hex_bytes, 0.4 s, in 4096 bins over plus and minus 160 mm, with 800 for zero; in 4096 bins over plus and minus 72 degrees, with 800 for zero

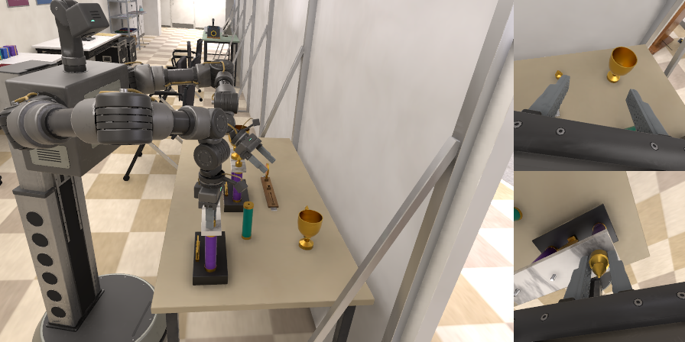R -88 577 822, 0 100 0, -9 0 -100, 25. L 79 542 1141, 77 57 -29, -35 0 -94, 80. Base. Camera 786, 3 45 89, 100 -7 0

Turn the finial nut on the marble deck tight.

80B7FF801800800815A1B800800800800800800467800800800
